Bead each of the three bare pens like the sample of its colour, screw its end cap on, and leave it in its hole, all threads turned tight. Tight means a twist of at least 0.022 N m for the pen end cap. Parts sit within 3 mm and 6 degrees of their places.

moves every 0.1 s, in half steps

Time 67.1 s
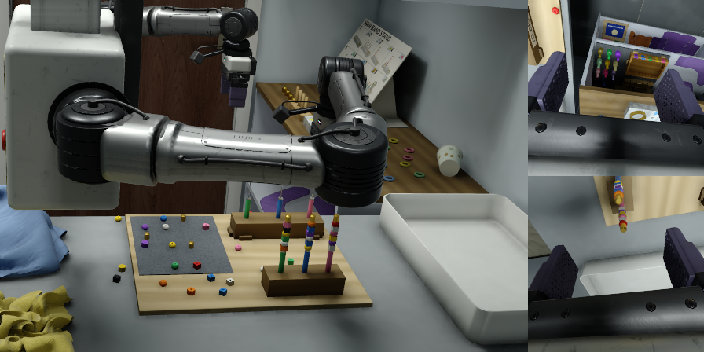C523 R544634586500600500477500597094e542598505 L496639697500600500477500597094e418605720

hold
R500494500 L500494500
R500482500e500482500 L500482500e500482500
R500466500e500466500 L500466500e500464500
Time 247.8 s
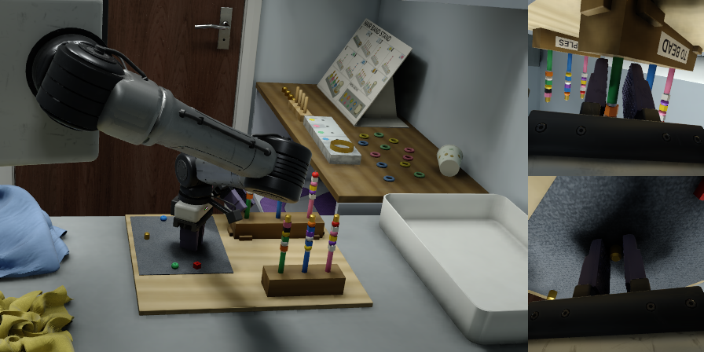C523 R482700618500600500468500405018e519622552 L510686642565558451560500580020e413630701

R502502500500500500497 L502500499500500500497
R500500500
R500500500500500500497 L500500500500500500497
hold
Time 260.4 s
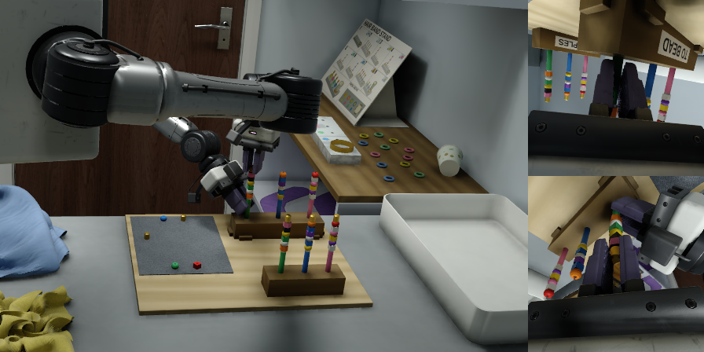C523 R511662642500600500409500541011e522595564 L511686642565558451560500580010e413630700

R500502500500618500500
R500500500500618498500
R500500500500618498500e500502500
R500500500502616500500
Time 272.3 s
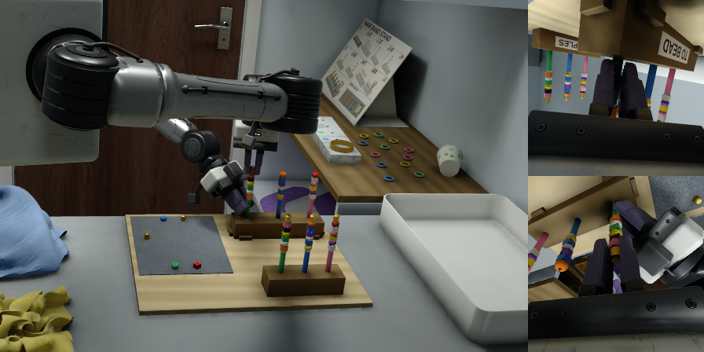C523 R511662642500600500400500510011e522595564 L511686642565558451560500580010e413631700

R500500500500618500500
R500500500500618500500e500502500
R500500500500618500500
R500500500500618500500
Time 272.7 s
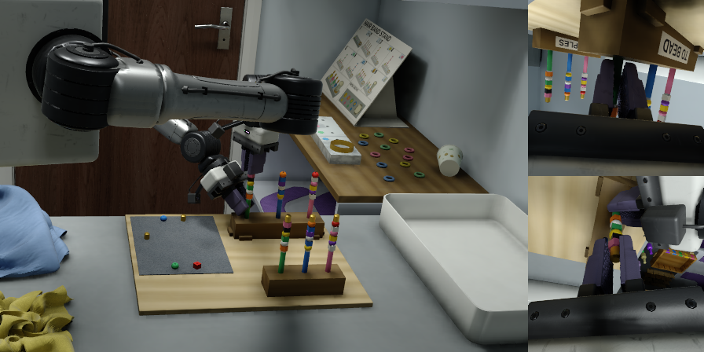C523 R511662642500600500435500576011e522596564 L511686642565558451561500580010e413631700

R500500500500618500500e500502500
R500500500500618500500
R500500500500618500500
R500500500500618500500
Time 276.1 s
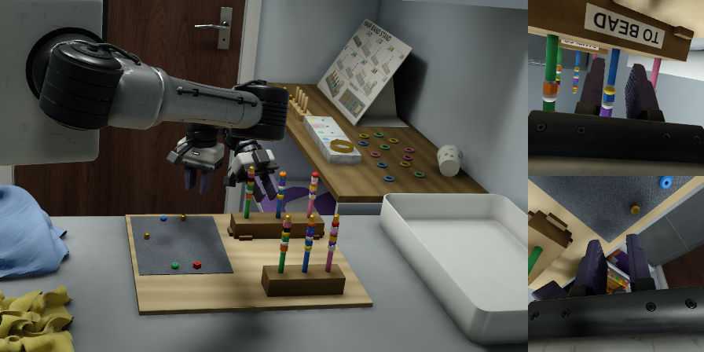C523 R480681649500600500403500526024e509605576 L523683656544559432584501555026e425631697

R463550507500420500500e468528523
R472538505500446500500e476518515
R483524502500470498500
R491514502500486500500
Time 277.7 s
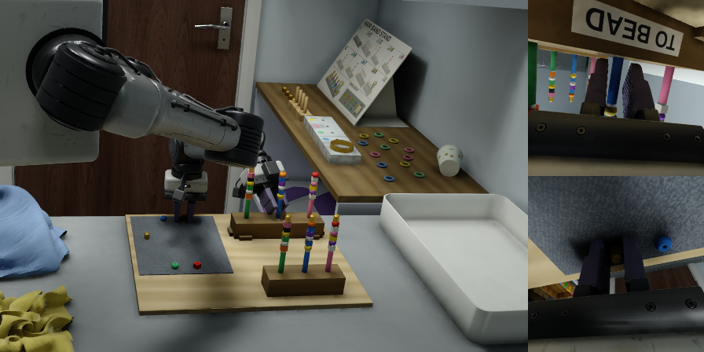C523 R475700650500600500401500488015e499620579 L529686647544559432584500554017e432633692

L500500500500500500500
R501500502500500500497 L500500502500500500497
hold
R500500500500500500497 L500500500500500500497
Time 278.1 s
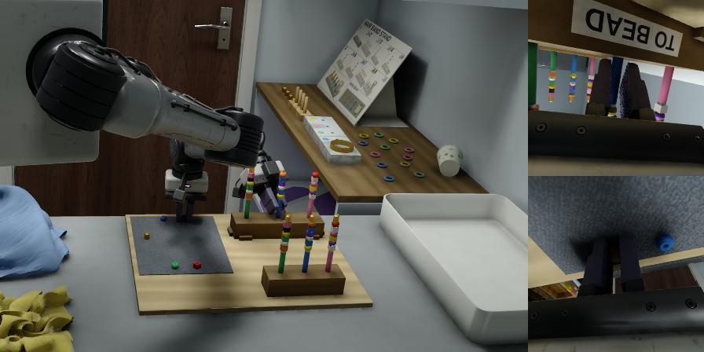C523 R475700650500600500401500488011e499620579 L529686647544559432584500554011e432634692

hold
L500500500500500500497
hold
hold
hold
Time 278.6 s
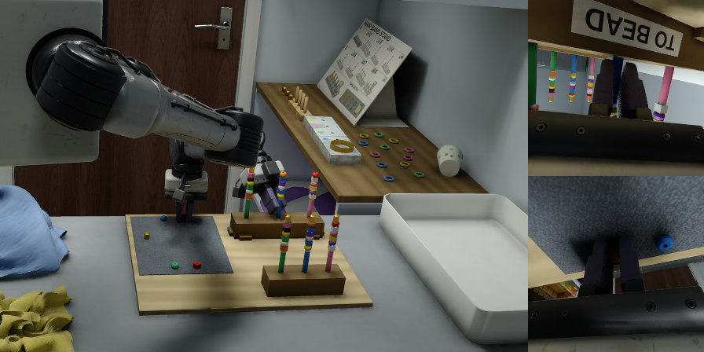C523 R475700650500600500401500488011e499620579 L529686647544559432584500554010e432634692

R502480499500494500496 L500500500500500500495
R509458498500484500500
R525436498500456500500
R539424499500426500500
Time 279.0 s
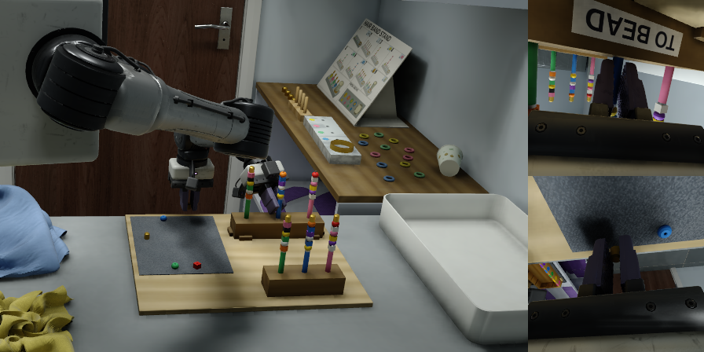C523 R478690650500600500406500466011e503615578 L529686647544559432584500554010e432634692

R548418497500410500500e542434488
R550418496500408500500e541434485
R552420496498408500500e535438482
R552420496498408500500e531446483
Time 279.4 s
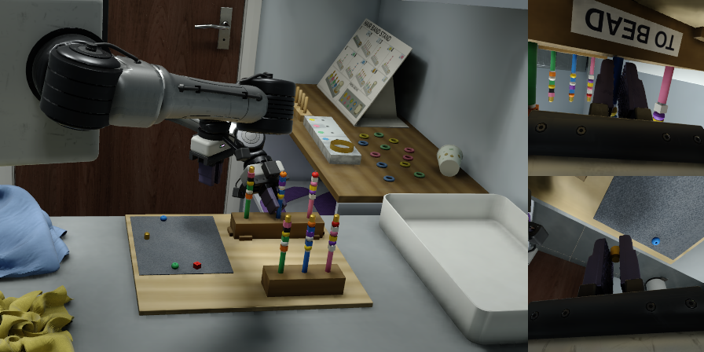C523 R489672649500600500449500414011e512602575 L529686647544559432584500554010e432633692

R552420496498408500500e527448484
R554422497500408500500e525452483
R563428497500408500500e523454481
R569440496500408500500e522466479
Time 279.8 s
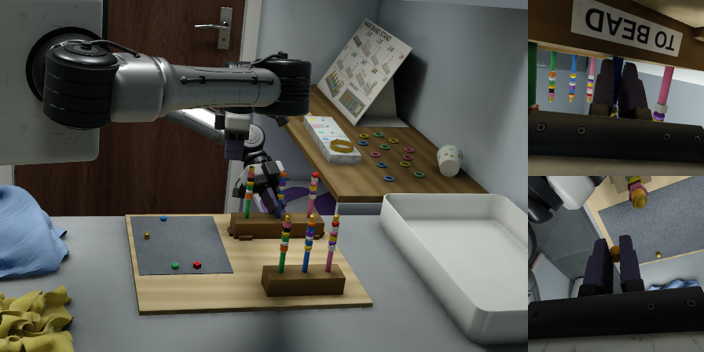C523 R500657648500600500506500400011e518591571 L529686647544559432584500554010e432633692

R581468495500408500500e517484482
R590494495500408500500e512502486
R594512494500408500500e507512489
R586518494500416500500e503518495
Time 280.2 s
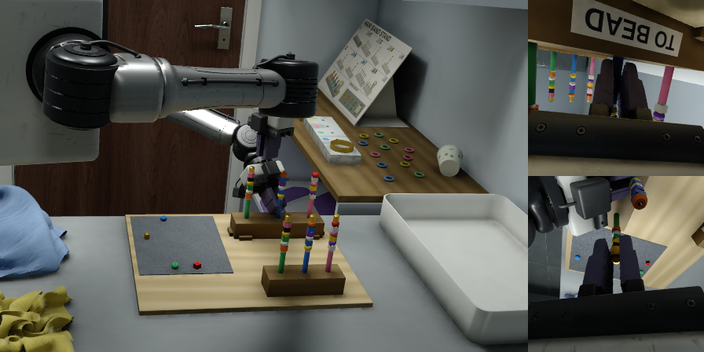C523 R521655647499600500573501432011e520590567 L529686647544559432584500554010e432633692

R563516495500442498500e501512494
R538510497500472498500
R519506499500488498500
R510504500
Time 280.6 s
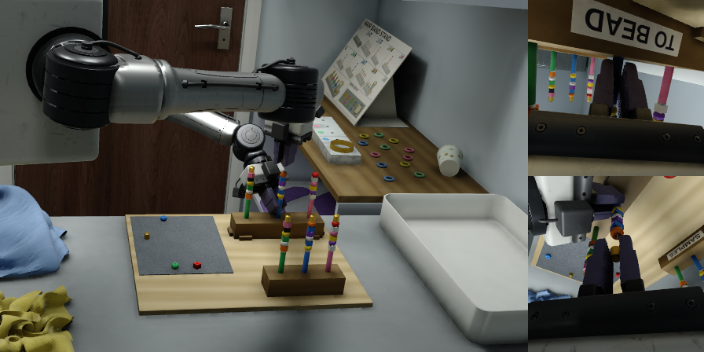C523 R528657646500600500586500449011e520592567 L529686647544559432584500554010e432633692

R506502500500498500500
hold
R500500500
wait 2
R500510500
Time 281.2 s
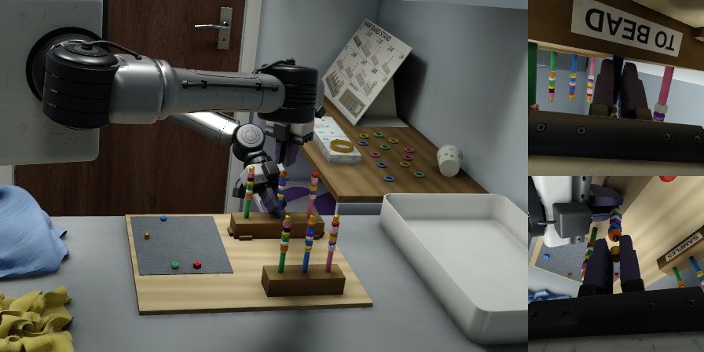C523 R529657646500600500586500449011e520592567 L529686647544559432584500554010e432633692

R498518501
R498520501
R500516500
R500512500
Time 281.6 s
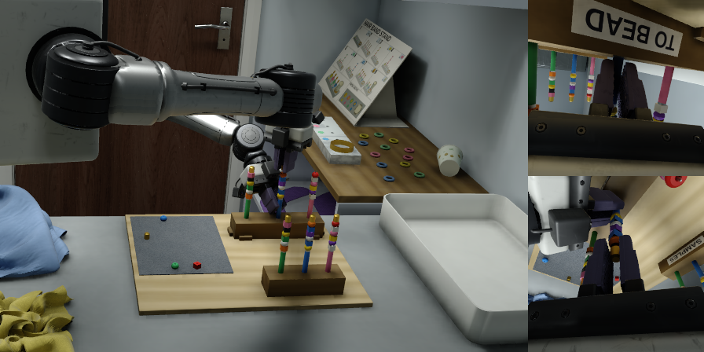C523 R529661646500600500586500449011e519595567 L529686647544559432584500554010e432633692

R500508500
hold
R500502500
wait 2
R498502500500548500500
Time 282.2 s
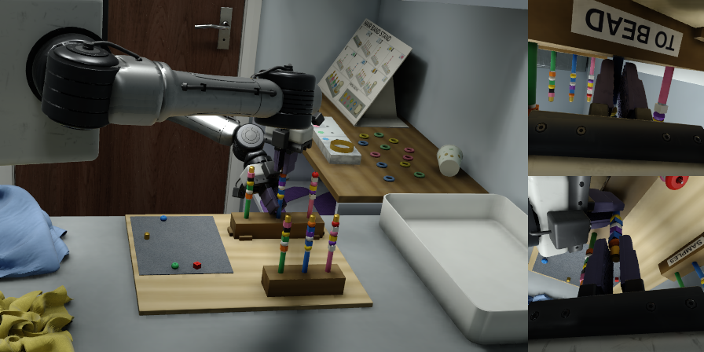C523 R529661646500600500586500449011e519595568 L529686647544559432584500554010e432633692

R498502500500596500500e500498500
R500502500500616500500
R500502500500618500500
R500502500500618500500e499498504
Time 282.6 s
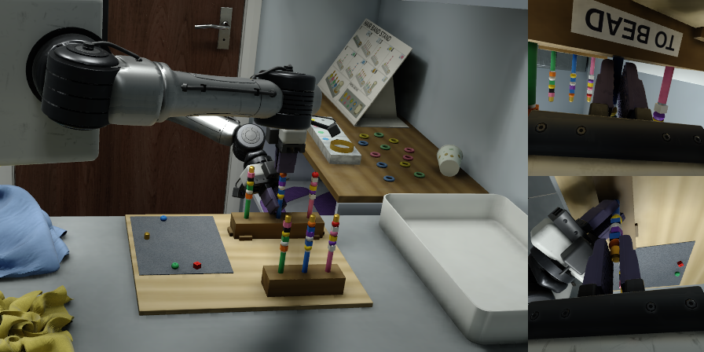C523 R529661646500600500515500401011e519595568 L529686647544559432584500554010e432633692

R500502500500618500500
R500502500500618500500
R500502500502618500500e501500502
R500502500502618500500
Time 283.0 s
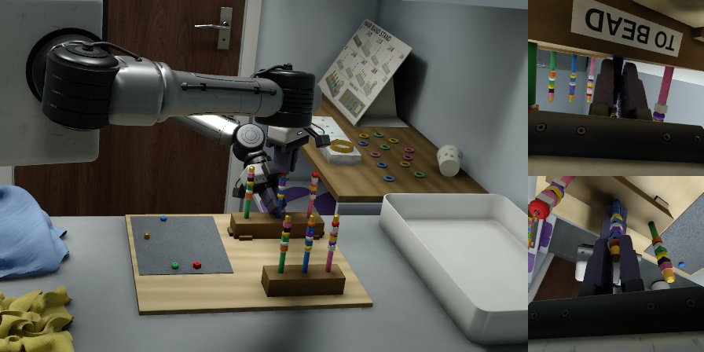C523 R529661646500600500433500425011e519595568 L529686647544559432584500555010e432634692

R500502500500618500500
R500502500500616500500e498498501
R500502500500616500500
R502502500500618500500
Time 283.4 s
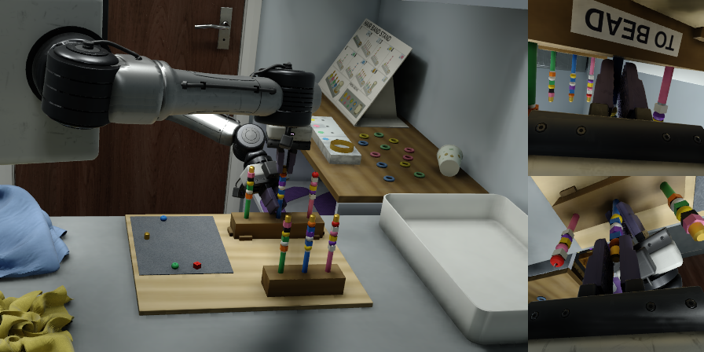C523 R529661646500600500400500503011e519595568 L529686647544559432584500554010e432633692

R500502500502618500500e501500502
R500502498502618500500
R500502498500618500500
R500502498500618502500e500498502
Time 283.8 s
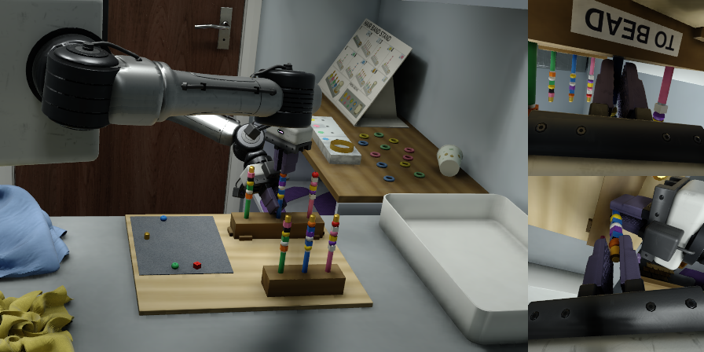C523 R529661646500600500438500578011e519595568 L529686647544559432584500554010e432633692

R500502500502618500500
R502502499500618500500
R500502498500616500500e500498500
R500502498500616500500
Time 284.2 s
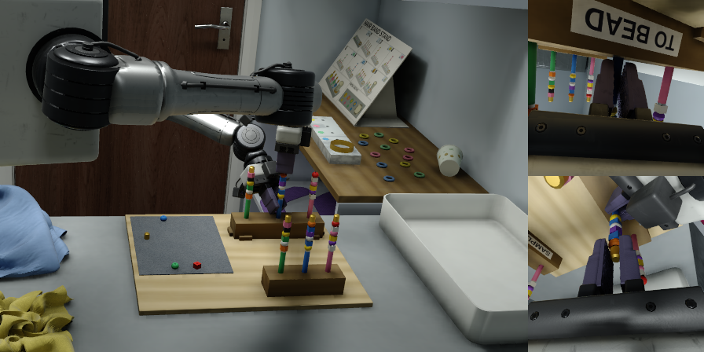C523 R529662646500600500520500598011e519594568 L529686647544559432584500554010e432633692

R500502498500618500500
R500502498500618500500e500498500
R500502498500610500510
R500502498500570500508
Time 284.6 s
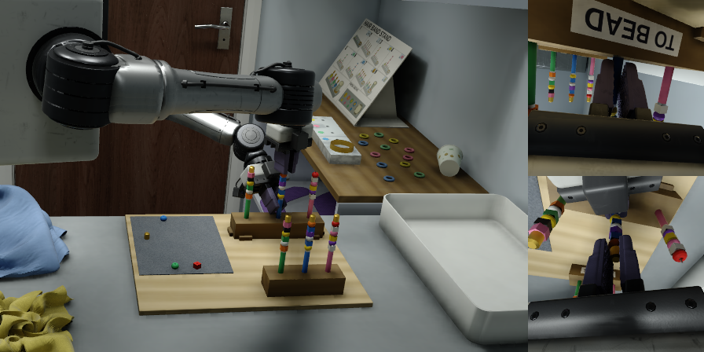C523 R529662646500600500581500559011e519594568 L529686647544559432584500554010e432633692

R500502498500526500500
hold
hold
hold
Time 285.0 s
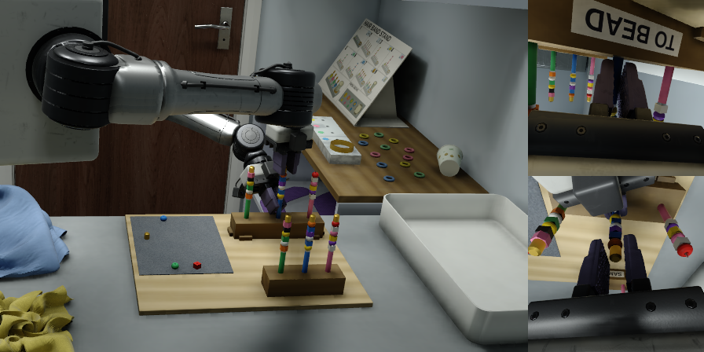C523 R529662646500600500587500549019e519594568 L529686647544559432584500555010e432633692

R500500502500492500500
R500500502500452500500
R500500500500408500500e500496498
R500500500500386500500
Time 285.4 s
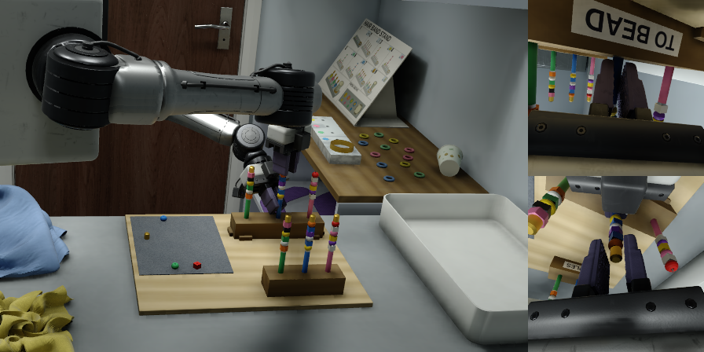C523 R529662646500600500566500575019e519594568 L529686647544559432584500554010e432633692

R500498500500382500500
R500498500500382500500e500498498
R500500500500382500500
R500500500500382500500
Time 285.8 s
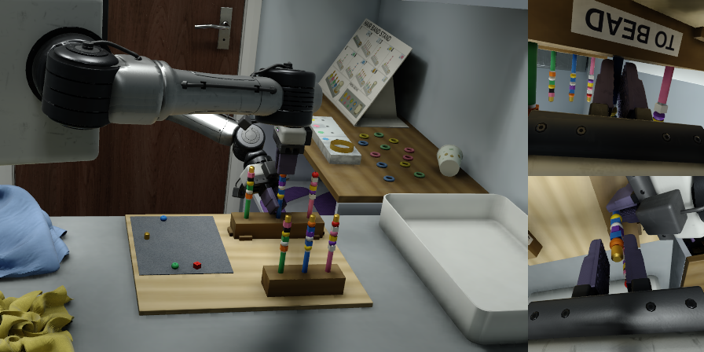C523 R529662646500600500473500596019e519594568 L529686647544559432584500554010e432633692

R500500500500382500500e500500500
R500500500500382500500
R500500502500382500500
R500500500498384500500e499500504
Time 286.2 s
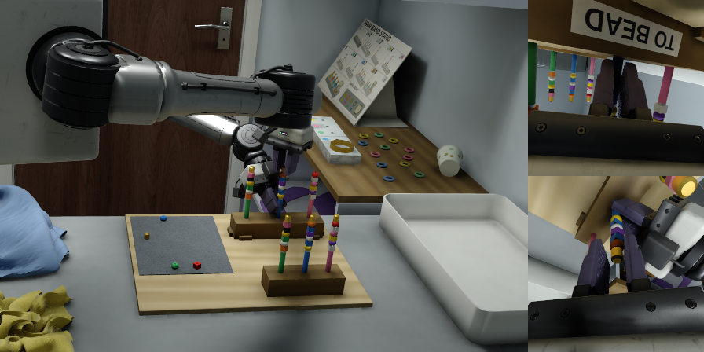C523 R529662646499600500409499541019e519595568 L529686647544559432584500554010e432633692

R500500500500384498500
R500498500500382500500
R500500500500382500500e500498502
R500500500500382500500
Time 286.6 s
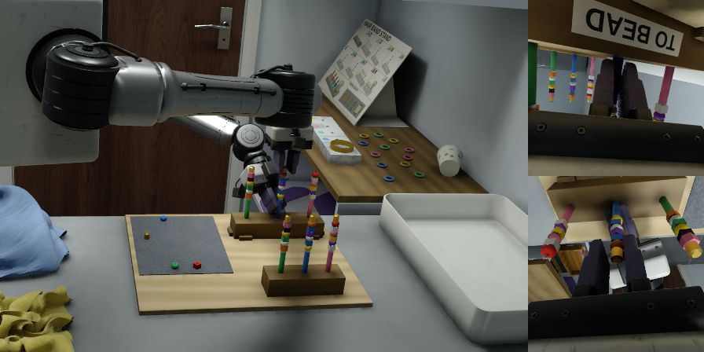C523 R529662646500600500410500457019e519595568 L529686647544559432584500554010e432634692

R500500500500382500500
R500500500500382500500e500500502
R500500500500382498500
R500500500500382498500
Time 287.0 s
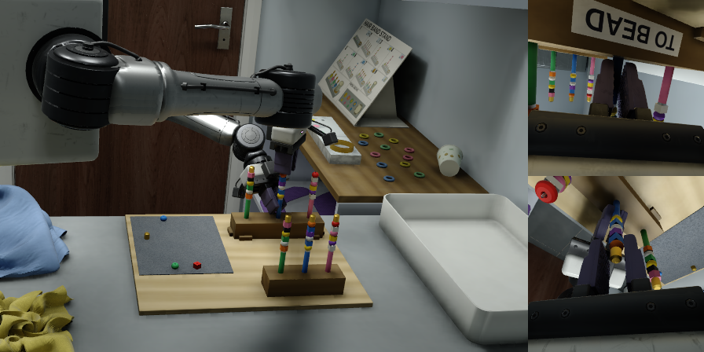C523 R529661646500600500464500407019e519595568 L529686647544559432584500554010e432633692

R500500500500382500500e500500500
R500500500500382500500
R500500500500382500500
R500500500498382500500e498500500
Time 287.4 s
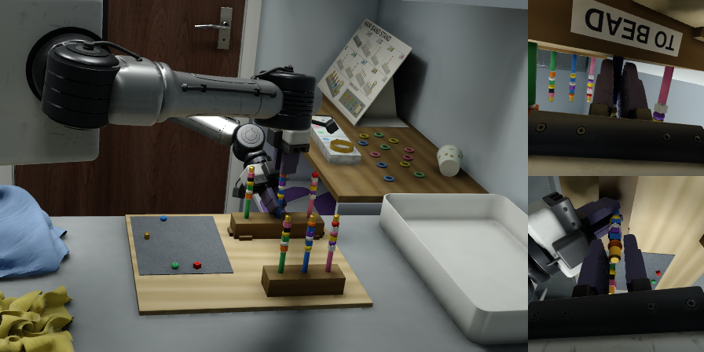C523 R529662646500600500558500419019e519596567 L529686647544559432584500554010e432633692

R500500500500392500488
R500498502500432500500
R500500500500474500500
hold
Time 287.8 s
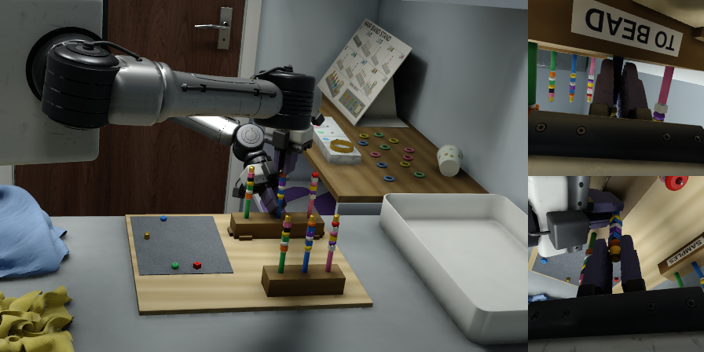C523 R529661646500600500586500449011e519596568 L529686647544559432584500555010e432633692

hold
hold
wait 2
R500500500500548500500e500494500
R500500500500596500500
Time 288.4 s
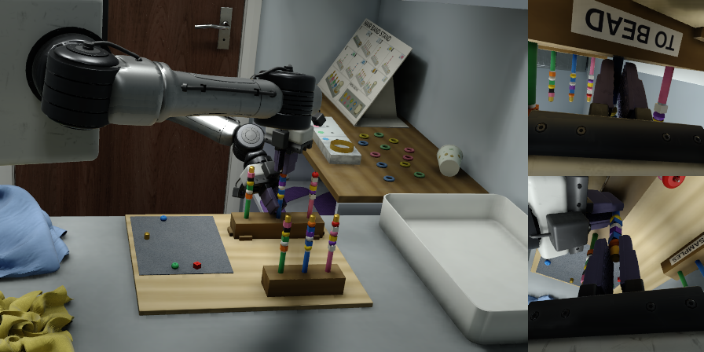C523 R529661646500600500579500438011e519595568 L529686647544559432584500555010e432633692

R500500500500616500500
R500500500500618500500e500498500
R500500500500618500500
R502500500500618500500
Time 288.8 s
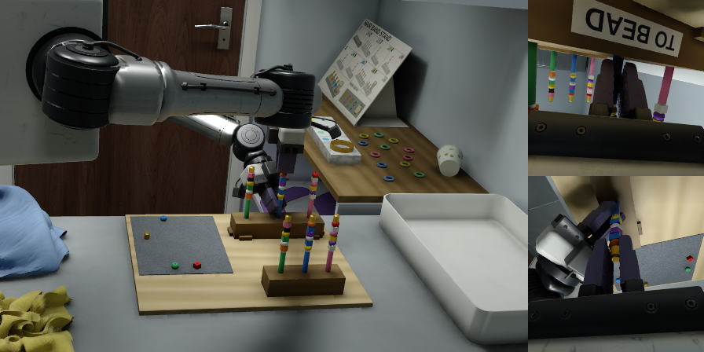C523 R529661646500600500504500400011e519595568 L529686647544559432584500555010e432633692

R500500500500618500500e500498500
R500500500500618500500
R500500500500616500500e500496500
R500500500500618500500
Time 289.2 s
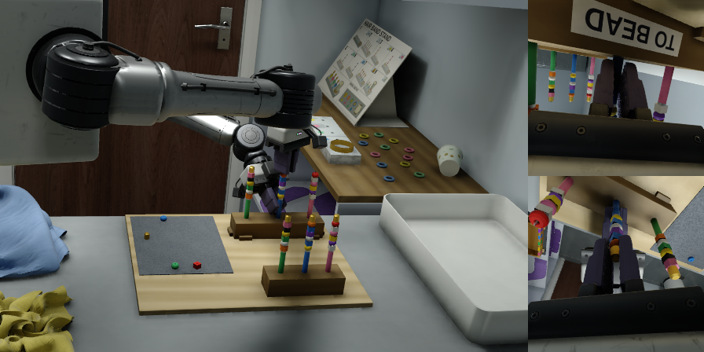C523 R529661646500600500433500425011e519595568 L529686647544559432584500554010e432633692

R500500500500618500500
R500500500500618500500e500496500
R500500500500616500500
R500500500500616500500
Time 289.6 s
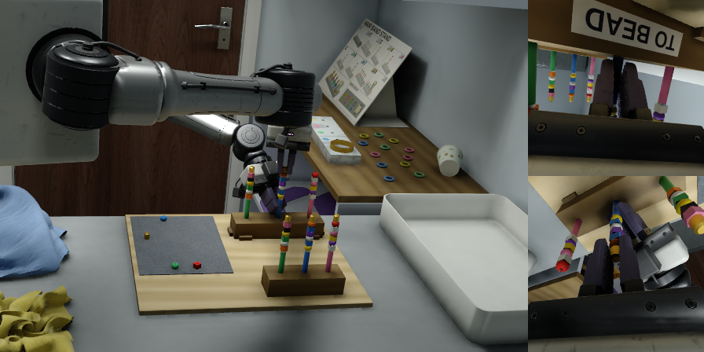C523 R529662646500600500401500513011e519595568 L529686647544559432584500555010e432633692

R500500500500618500500e500498502
R500500500500618500500
R502500500500618500500
R500500500500618500500e500494502
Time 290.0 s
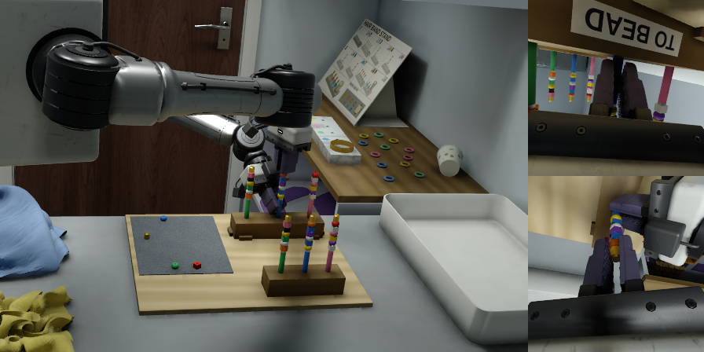C523 R529662646500600500438500578011e519595568 L529686647544559432584500554010e432634692

R500500500500618500500
R500500500500616498500
R500500500500618498500e500498498
R500500500500618500500
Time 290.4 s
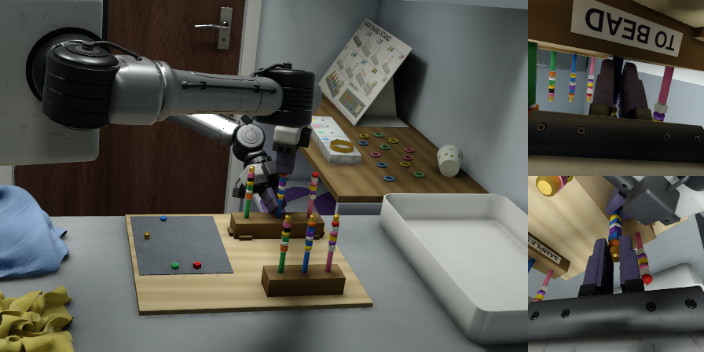C523 R529662646500600500520500598011e519594568 L529686647544559432584500554010e432633692

R500500500500618500500e500496502
R500500500500610500510
R500500500500570500508
hold
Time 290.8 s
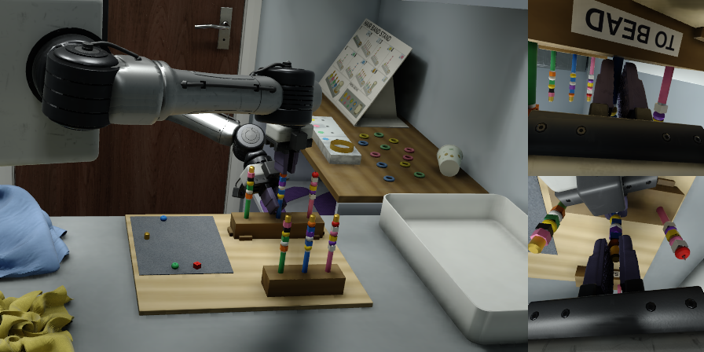C523 R529662646500600500586501550011e519594568 L529686647544559432584500555010e432633692

hold
R500500500500492500500
R500500500500452500500
R500500500500408500500e500498500
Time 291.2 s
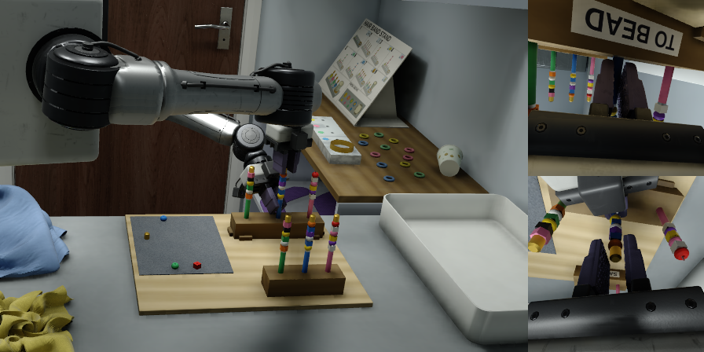C523 R529662646500600500579500561019e519594568 L529686647544559432584500554009e432633692

R500502500500386500500
R500500500500382500500
R500500500500382500500e500498498
R500500500500382500500
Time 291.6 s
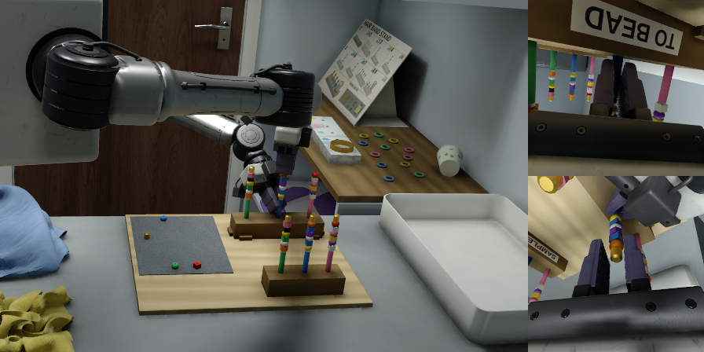C523 R529662646500600500506500600019e519594568 L529686647544559432584500554009e432633692

R500500500500382500500
R500500498500384500500e501500496
R498500500500382500500
R500500500500382500500
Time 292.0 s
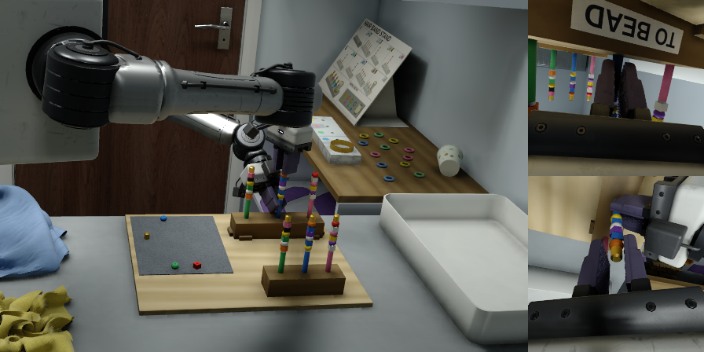C523 R529661646500600500435500576019e519594568 L529686647544558432584500554008e432633692

R498502500498382500500e500500502
R500500500498382500500
R500500502500382500500
R500500500500382500500e500498498
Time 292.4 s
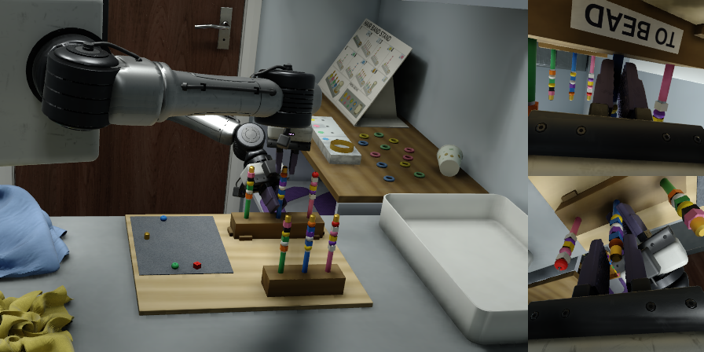C523 R529662646500600500401500488019e519595568 L529686647544558432584500554010e432633692

R499500498500384500500
R500500500500382500500
R500502500500382500500e500500502
R498500500500382500500
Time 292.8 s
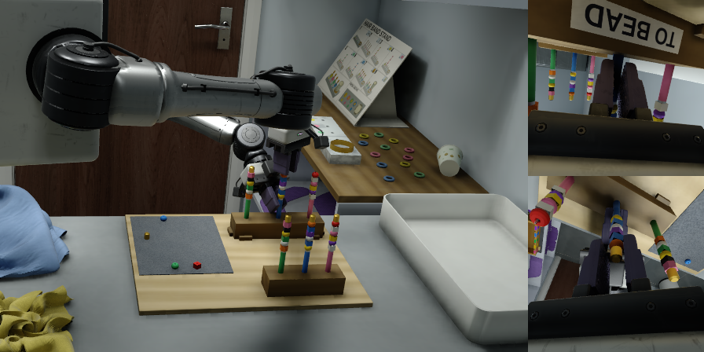C523 R529662646500600500445500416019e519595568 L529686647544558432584500554010e432633692

R498498500500382500500
R500500500500382500500e500500502
R500502500500384500500
R500500500500382498500
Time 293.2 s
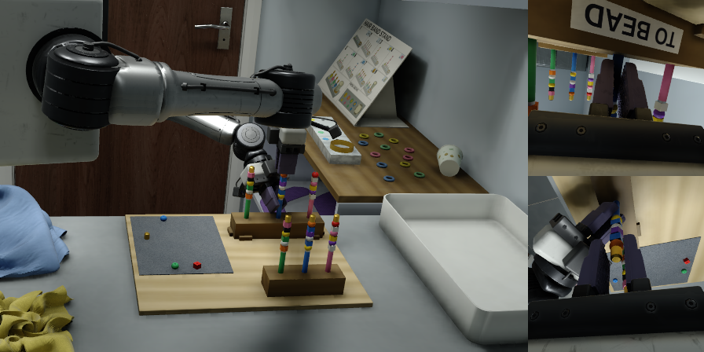C523 R529662646500600500529500404019e519595568 L529686647544558432584500554010e432633692

R500500498500382500500e501498496
R500500498500392500488
R500500500500432500500
R498502500500474500500
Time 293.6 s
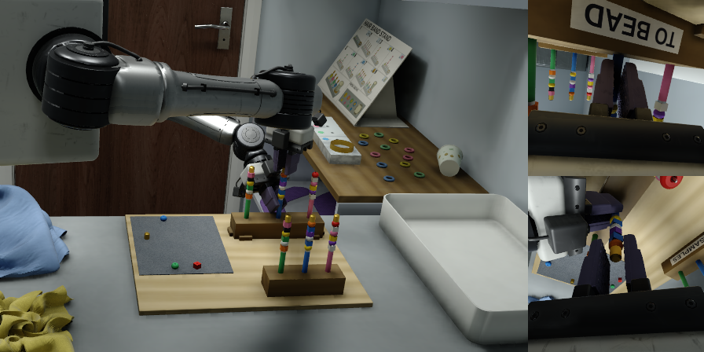C523 R529662646500600500585500447015e519595568 L529686647544558432584500554010e432633692

hold
hold
hold
hold
R500500500500500500504
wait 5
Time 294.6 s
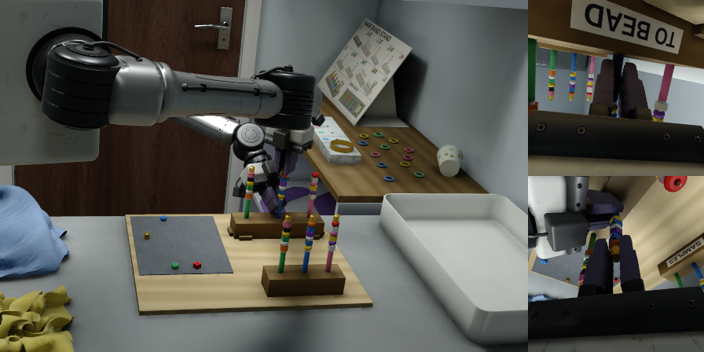C523 R529662646500600500586500449011e519595568 L529686647544558432584500554010e432633692

R498500500500548500500
R498500500500598500500e500496500
R500500500500616500500
R500500500500616500500
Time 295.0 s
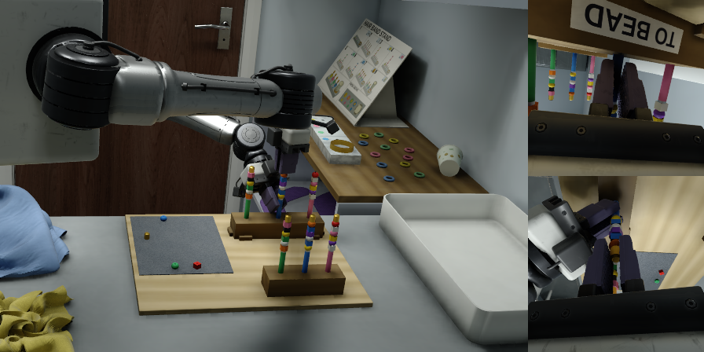C523 R529662646500600500536500407011e519595568 L529686647544558432584500554010e432633692

R500500500500618500500e500496500
R500500500500618500500
R500500500500618500500
R498500500500618500500e500498500
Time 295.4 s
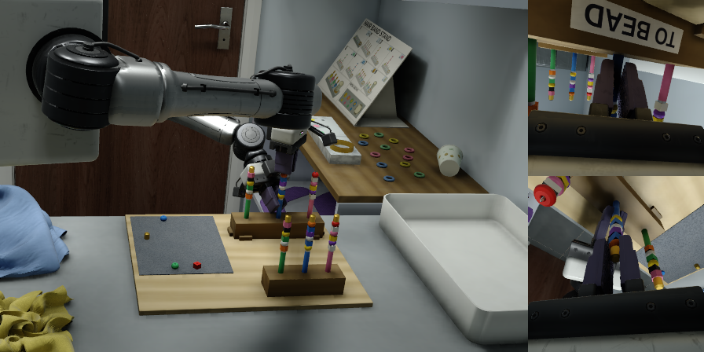C523 R529662646500600500451500413011e519595568 L529686647544558432584500554010e432633692

R500500500500618500500
R500500500500618500500
R500500500500618500500e500494502
R500500500502616500500
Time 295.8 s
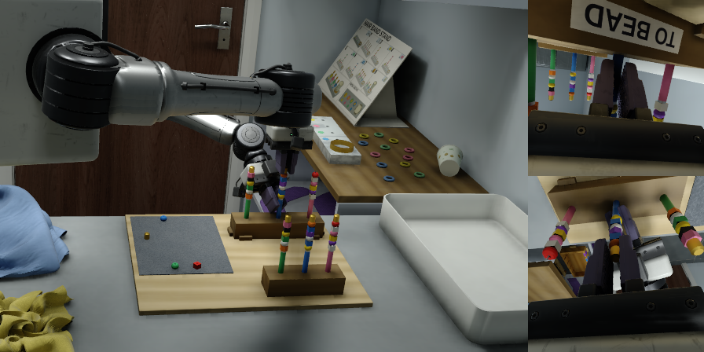C523 R529662646500600500402500481011e519595568 L529686647544558432584500554010e432633692

R500500500500616498500
R498500500500618500500
R498500500500618500500e500496500
R500500500500618500500
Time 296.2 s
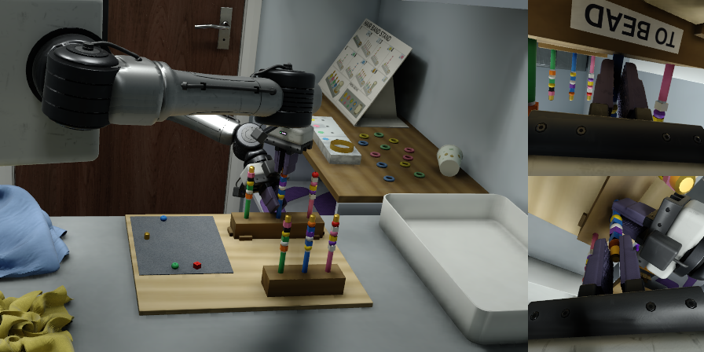C523 R529662646500600500416500554011e519595568 L529686647544558432584500554010e432633692

R500500500500618500500
R498500500502618500500e502496500
R500500500502618500500
R500500500500616500500
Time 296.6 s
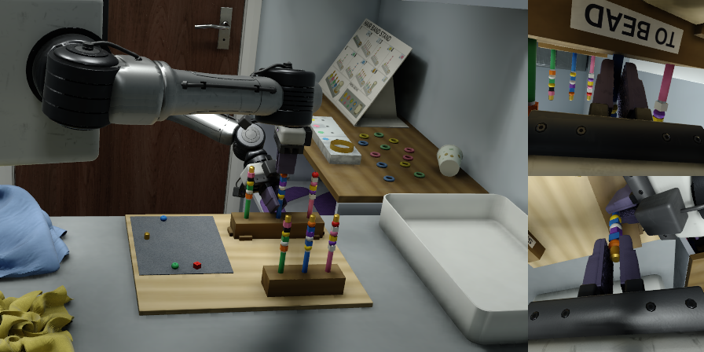C523 R529662646500600500488500599011e519594568 L529686647544558432584500554010e432633692

R498500500500616500500e500498500
R498500500500618500500
R500500500500618500500
R500500500500610500510e500496500
